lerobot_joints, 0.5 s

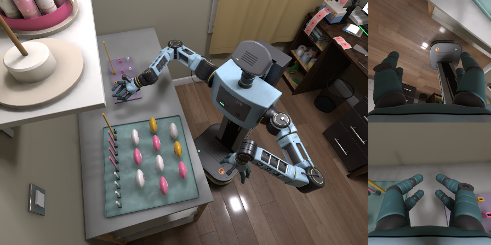R joints 131 107 -124 130 -150 67 -27, 488 -504 166, 76 -47 -45, -52 -85 1, 23, tips 19 -20 131, 19 20 131, -19 20 131, -19 -20 131. L joints 82 65 -59 131 -77 109 -23, 345 222 140, 0 0 -100, 0 -100 0, 112, tips 19 66 131, 19 -66 131, -19 -66 131, -19 66 131. Torso joints 551. Base. Camera 791 285 1157, -38 -35 -86, -71 70 3
{"right_j1.pos": 130.6, "right_j2.pos": 106.6, "right_j3.pos": -124.0, "right_j4.pos": 129.7, "right_j5.pos": -149.6, "right_j6.pos": 67.5, "right_j7.pos": -26.6, "right_grip.pos": 21, "right_thumb_x.pos": 18.6, "right_thumb_y.pos": -19.8, "right_thumb_z.pos": 130.8, "right_index_x.pos": 18.6, "right_index_y.pos": 19.9, "right_index_z.pos": 131.5, "right_middle_x.pos": -18.6, "right_middle_y.pos": 20.0, "right_middle_z.pos": 131.5, "right_ring_x.pos": -18.6, "right_ring_y.pos": -20.3, "right_ring_z.pos": 131.5, "left_j1.pos": 81.6, "left_j2.pos": 65.2, "left_j3.pos": -59.5, "left_j4.pos": 131.2, "left_j5.pos": -77.2, "left_j6.pos": 109.4, "left_j7.pos": -22.7, "left_grip.pos": 100, "left_thumb_x.pos": 18.6, "left_thumb_y.pos": 66.1, "left_thumb_z.pos": 131.0, "left_index_x.pos": 18.6, "left_index_y.pos": -66.1, "left_index_z.pos": 131.0, "left_middle_x.pos": -18.6, "left_middle_y.pos": -66.1, "left_middle_z.pos": 131.0, "left_ring_x.pos": -18.6, "left_ring_y.pos": 66.1, "left_ring_z.pos": 131.0, "t1.pos": 551.4, "forward.pos": 0.0, "left.pos": 0.0, "turn_left.pos": 0.0}

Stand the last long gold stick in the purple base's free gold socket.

{"right_j1.pos": 118.6, "right_j2.pos": 70.9, "right_j3.pos": -121.5, "right_j4.pos": 121.7, "right_j5.pos": -149.9, "right_j6.pos": 77.3, "right_j7.pos": 3.6, "right_grip.pos": 21, "right_thumb_x.pos": 18.6, "right_thumb_y.pos": -19.6, "right_thumb_z.pos": 131.6, "right_index_x.pos": 18.6, "right_index_y.pos": 19.8, "right_index_z.pos": 131.5, "right_middle_x.pos": -18.6, "right_middle_y.pos": 20.1, "right_middle_z.pos": 131.4, "right_ring_x.pos": -18.6, "right_ring_y.pos": -20.4, "right_ring_z.pos": 131.4, "left_j1.pos": 81.7, "left_j2.pos": 65.3, "left_j3.pos": -59.4, "left_j4.pos": 131.2, "left_j5.pos": -77.0, "left_j6.pos": 109.5, "left_j7.pos": -22.7, "left_grip.pos": 100, "left_thumb_x.pos": 18.6, "left_thumb_y.pos": 66.1, "left_thumb_z.pos": 131.0, "left_index_x.pos": 18.6, "left_index_y.pos": -66.1, "left_index_z.pos": 131.0, "left_middle_x.pos": -18.6, "left_middle_y.pos": -66.1, "left_middle_z.pos": 131.0, "left_ring_x.pos": -18.6, "left_ring_y.pos": 66.1, "left_ring_z.pos": 131.0, "t1.pos": 550.8, "forward.pos": 0.0, "left.pos": 0.0, "turn_left.pos": 0.0}
